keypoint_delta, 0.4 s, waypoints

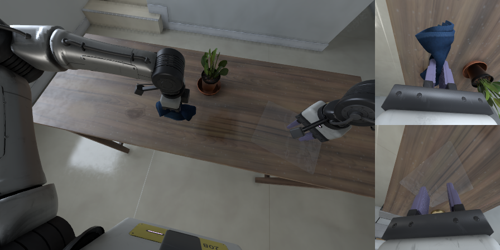R 369 415 143, 0 100 0, -55 0 84, 40. L -42 422 241, 1 100 4, 21 -4 98, 11. Base. Camera 571, 0 93 36, 100 0 0

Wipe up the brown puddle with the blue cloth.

R500500500501499501501499501 L473487503496502486498500495 B500500500
